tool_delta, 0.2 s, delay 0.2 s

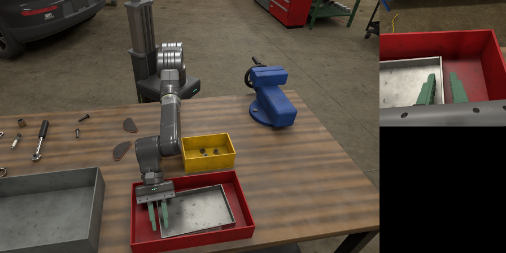R -90 710 377, 16 67 -72, -98 0 -22, 24. Camera 738, 0 66 75, 100 0 0

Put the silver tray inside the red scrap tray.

R530496457502499499500
